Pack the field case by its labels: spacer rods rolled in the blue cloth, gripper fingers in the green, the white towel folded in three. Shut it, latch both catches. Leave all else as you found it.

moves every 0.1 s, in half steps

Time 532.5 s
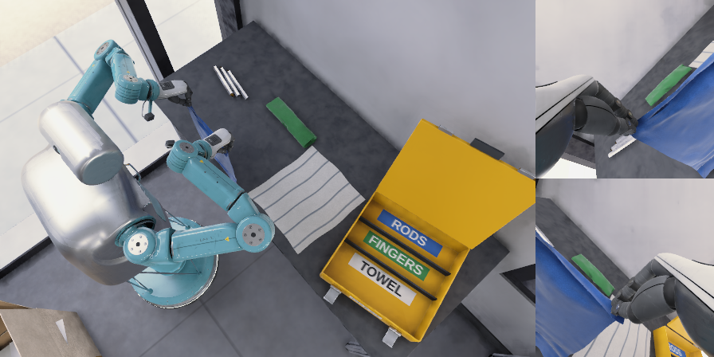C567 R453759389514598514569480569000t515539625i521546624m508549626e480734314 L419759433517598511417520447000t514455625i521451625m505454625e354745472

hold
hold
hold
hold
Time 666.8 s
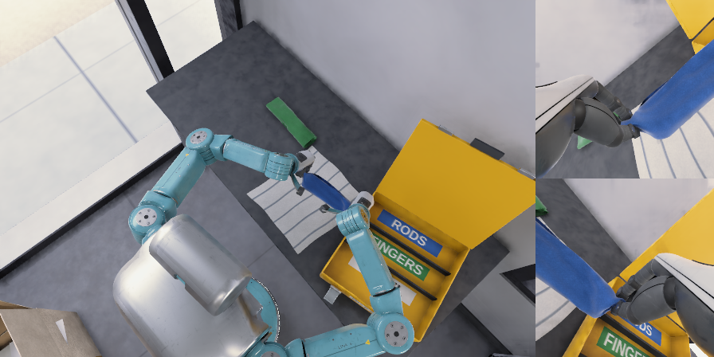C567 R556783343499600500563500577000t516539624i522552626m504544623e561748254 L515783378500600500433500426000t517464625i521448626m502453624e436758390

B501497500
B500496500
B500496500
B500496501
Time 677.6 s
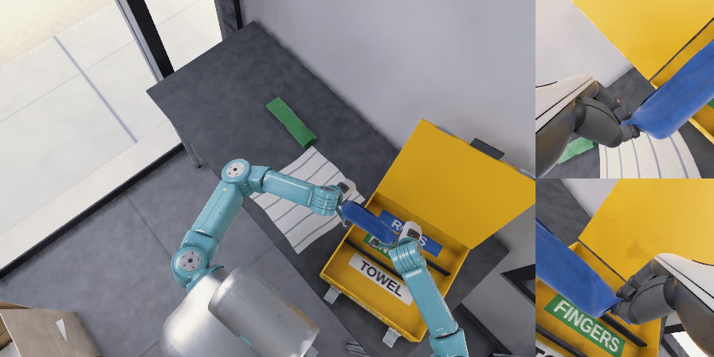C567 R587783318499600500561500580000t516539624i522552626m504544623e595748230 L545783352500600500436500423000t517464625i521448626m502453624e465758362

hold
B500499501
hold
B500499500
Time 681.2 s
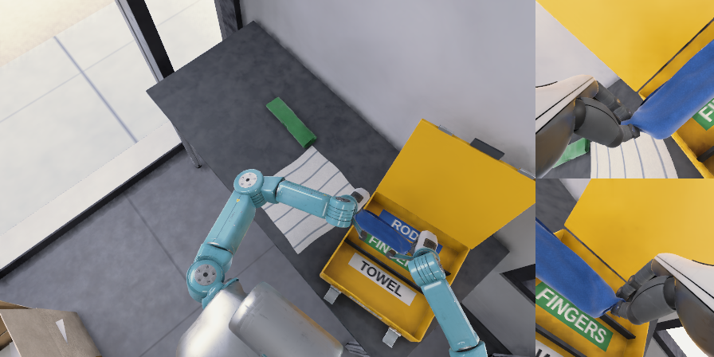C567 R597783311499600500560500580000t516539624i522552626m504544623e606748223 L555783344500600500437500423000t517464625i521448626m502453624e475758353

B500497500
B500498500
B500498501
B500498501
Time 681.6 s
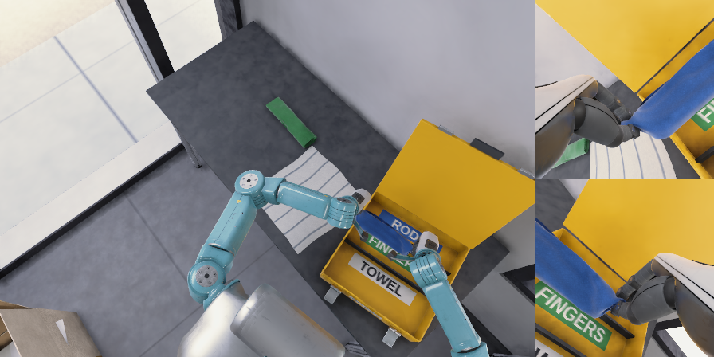C567 R598783311499600500560500580000t516539624i522552626m504544623e607748222 L556783344500600500437500423000t517464625i521448626m502453624e476758352

B500498500
hold
B500499500
hold
hold
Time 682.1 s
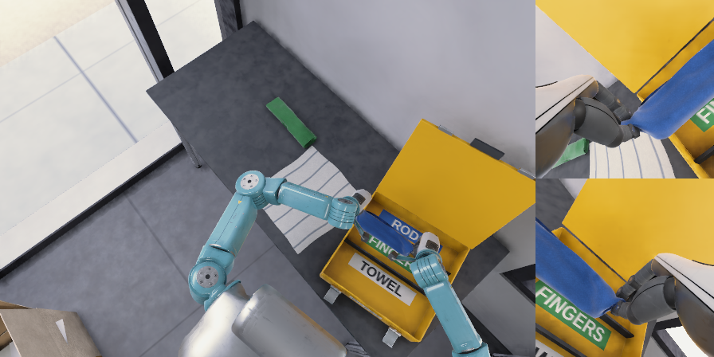C567 R599783310499600500560500580000t516539624i522552626m504544623e608748222 L556783343500600500437500423000t517464625i521448626m502453624e476758352

hold
B500499500
hold
B500498500
hold
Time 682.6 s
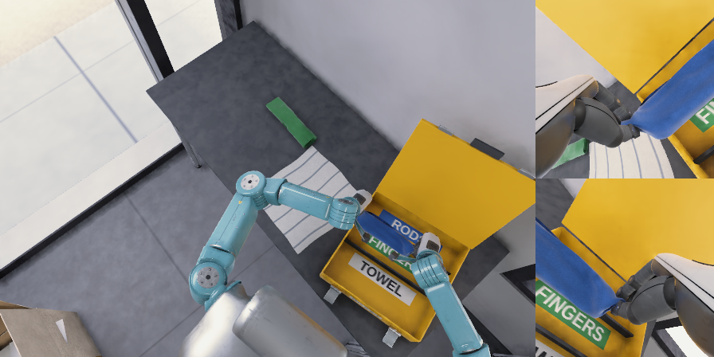C567 R599783310499600500560500580000t516539624i522552626m504544623e608748221 L556783343500600500437500423000t517464625i521448626m502453624e476758352

B501498501
B501497501
B500496500
B500496500
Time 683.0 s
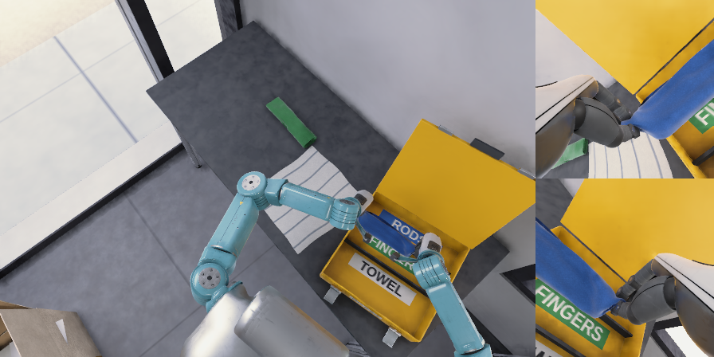C567 R600783310499600500559500580000t516539624i522552626m504544623e609748221 L557783343500600500437500422000t517464625i521448626m502453624e477758351

B500496500
B500496501
B501496501
B501496500
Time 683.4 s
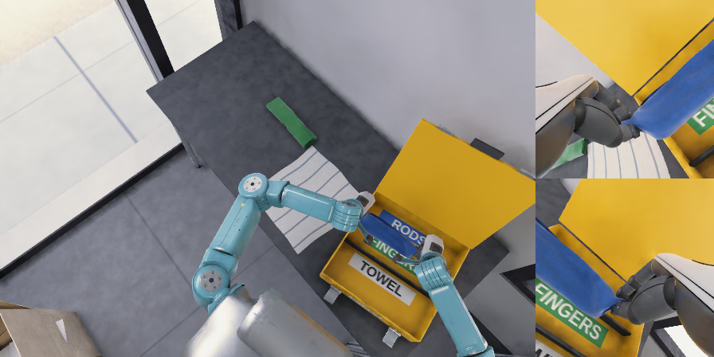C567 R601783308499600500559500581000t516539624i522552626m504544623e611748220 L558783341500600500437500422000t517464625i521448626m502453624e478758350

B500496500
B500495501
B501495501
B501495500
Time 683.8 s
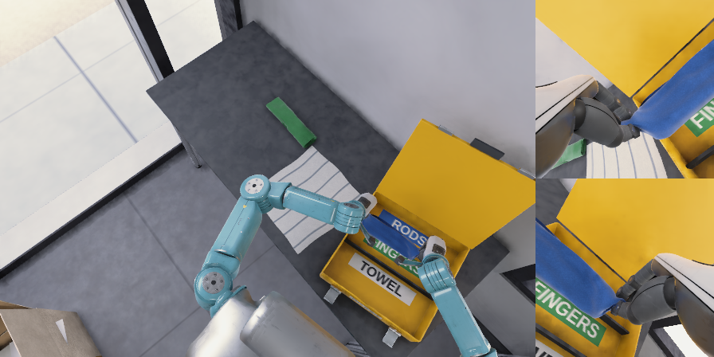C567 R602783307500600500559500581000t516539624i522552626m504544623e612748219 L560783340500600500437500422000t517464625i521448626m502453624e480758348

B500495500
B500495501
B501495501
B501495501
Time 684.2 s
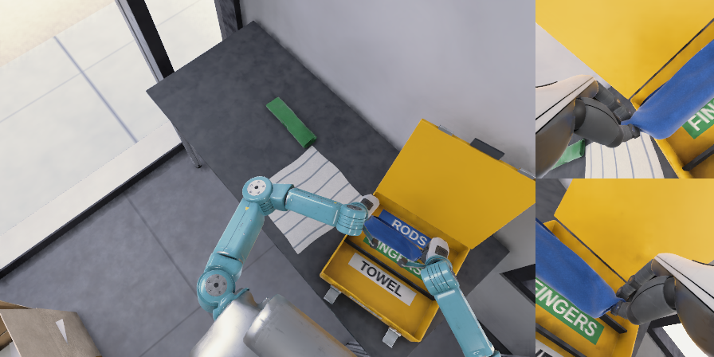C567 R604783306500600500559500581000t516539624i522552626m504544623e614748218 L561783339500600500437500422000t517464625i521448626m502453624e482758347

B500494500
B500494500
B500495501
B501496501
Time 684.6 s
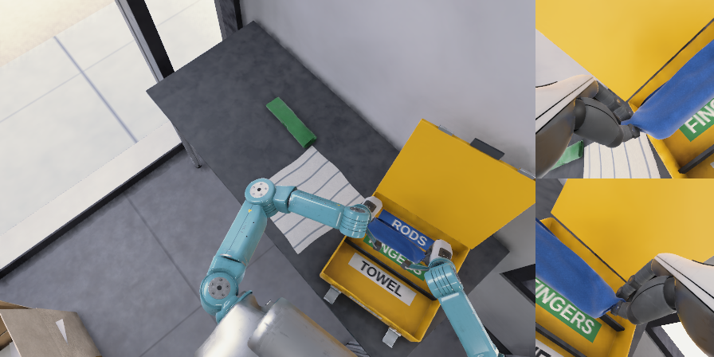C567 R606783305499600500559500581000t516539624i522552626m504544623e616748216 L563783337500600500437500422000t517464625i521448626m502453624e483758345

B501496500
B500495500
B500495501
B500496501
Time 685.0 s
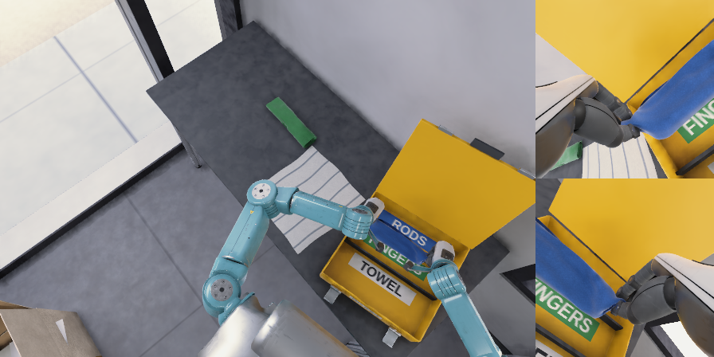C567 R607783304499600500559500581000t516539624i522552626m504544623e618748215 L565783336500600500437500422000t517464625i522448626m502453624e485758344

B501497500
B501497500
B500497500
B500497501
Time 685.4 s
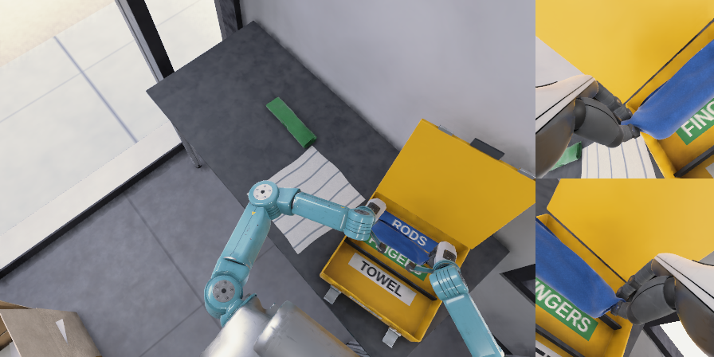C567 R609783303499600500559500581000t516539624i522552626m504544623e619748215 L566783336500600500437500422000t517464625i522448626m502453624e486758343

B500497501
B500497500
hold
hold
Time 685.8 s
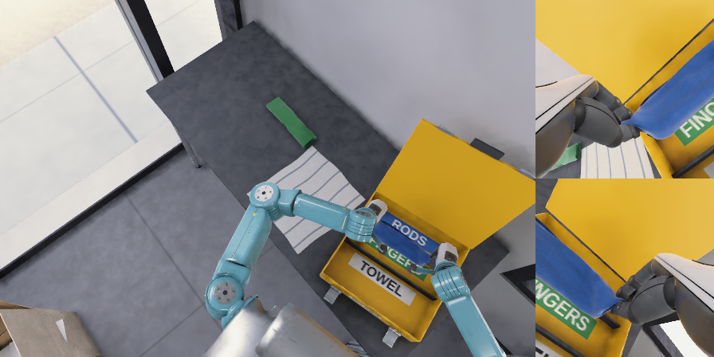C567 R609783302499600500559500581000t516539624i522552626m504544623e620748214 L567783335500600500438500422000t517464625i522448626m502453624e486758343

B500499500
hold
hold
hold
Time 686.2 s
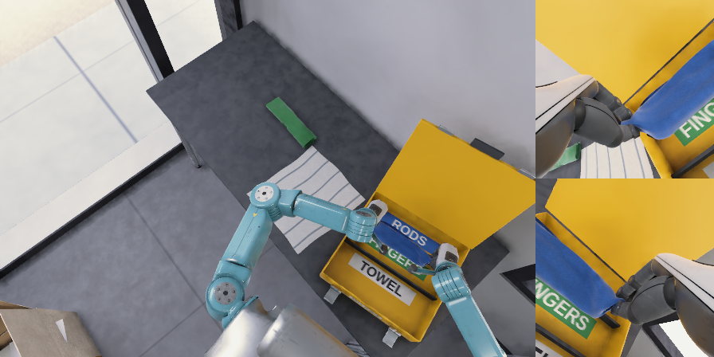C567 R610783302499600500559500581000t516539624i522552626m504544623e620748214 L567783335500600500438500422000t517464625i522448626m502453624e487758342

B500499501
B501498501
B501497500
B500497500
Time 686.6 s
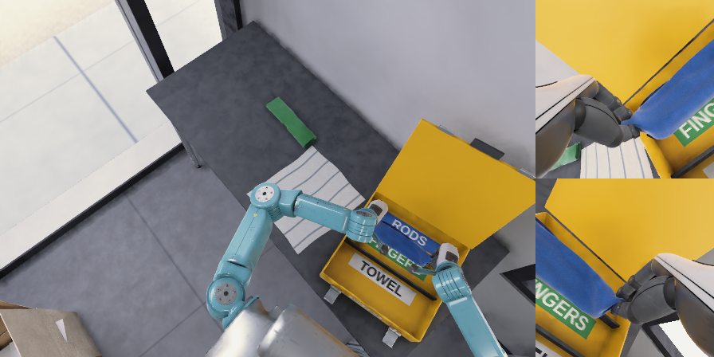C567 R610783302499600500559500581000t516539624i522552626m504544623e621748214 L567783335500600500438500422000t517464625i522448626m502453624e487758342

B500497500
B500496500
B500496501
B501495501
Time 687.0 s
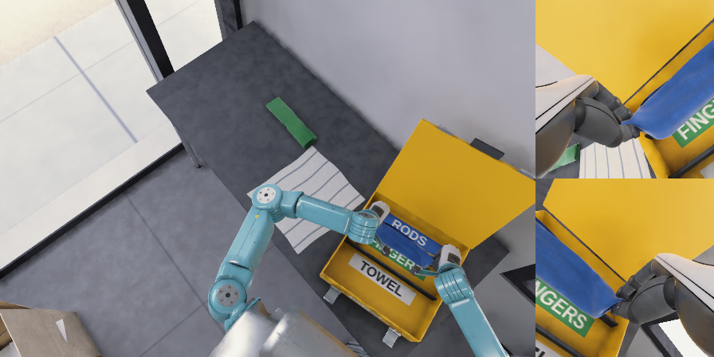C567 R611783301499600500558500581000t516539624i522552626m504544623e622748213 L568783333500600500438500422000t517464625i522448626m502453624e488758341

B501495500
B500495500
B500495501
B501495501
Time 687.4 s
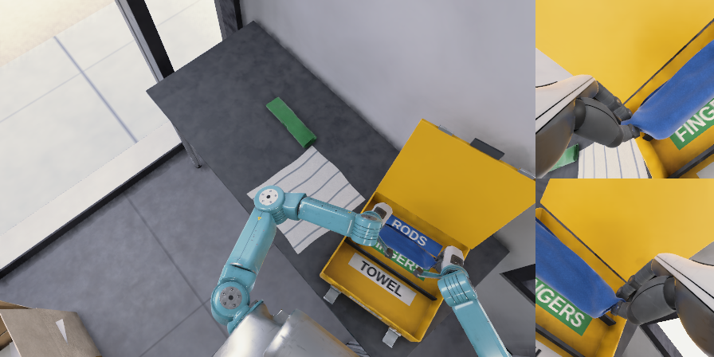C567 R613783300499600500558500581000t516539624i522552626m504544623e624748211 L570783332500600500438500422000t517464625i522448626m502453624e490758340

B501495501
B500495500
B500496500
B500496500
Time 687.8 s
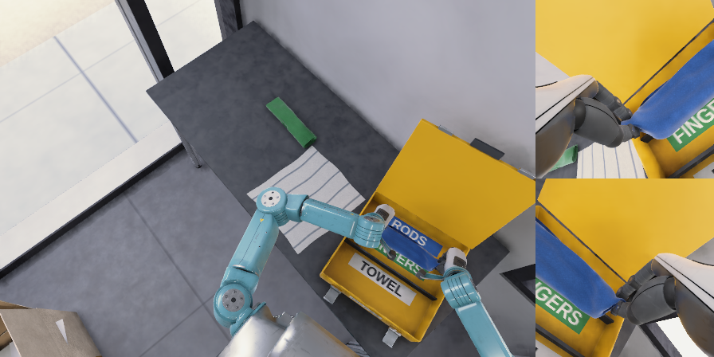C567 R615783299499600500558500581000t516539624i522552626m504544623e625748210 L572783331500600500438500422000t517464625i522448626m502453624e491758338

B500497501
B501497501
B501497500
hold
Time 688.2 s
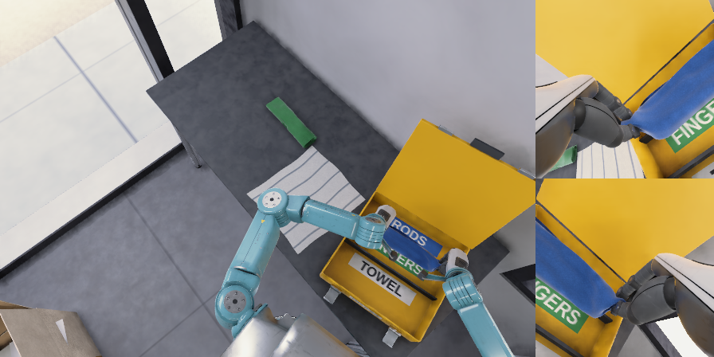C567 R616783298499600500558500581000t516539624i522552626m504544623e627748210 L573783330500600500438500421000t517464625i522448626m502453624e492758338

hold
hold
hold
hold
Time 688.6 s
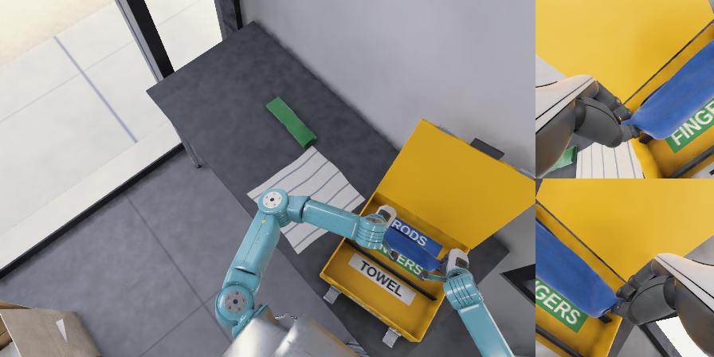C567 R616783298499600500558500581000t516539624i522552626m504544623e627748210 L573783330500600500438500421000t517464625i522448626m502453624e493758338

hold
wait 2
R500502500 L500502500
R502506502 L502506502
R504510502502500498500 L504508504
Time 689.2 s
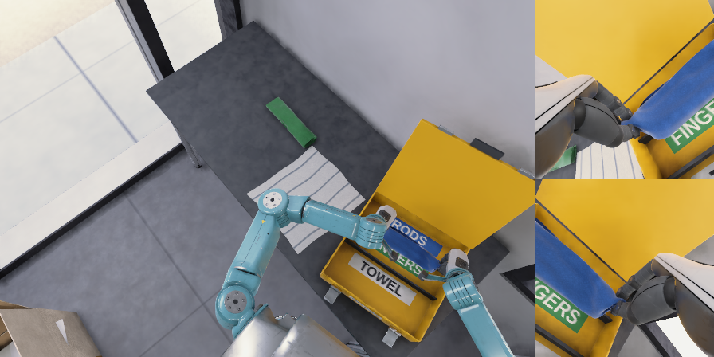C567 R616784298499600500558500581000t516539624i522552626m504544623e626748210 L573784330500600500438500422000t517464625i522448626m502453624e493758337

R504510502 L504510504502500498500
R502510502 L502510502
R502508504 L502510502
R502508504 L502508502
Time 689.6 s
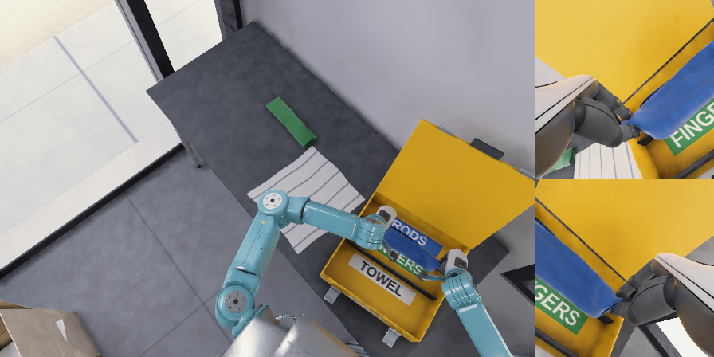C567 R617786299500600501558499581000t516539624i522552626m504544623e626749210 L574786331501600501438501421000t517464625i522448626m502453624e492759337

R504510502502500498500 L502508502502500498500
R504510502 L504508502
R502510502 L504508504
R502508502502500500500 L502510504
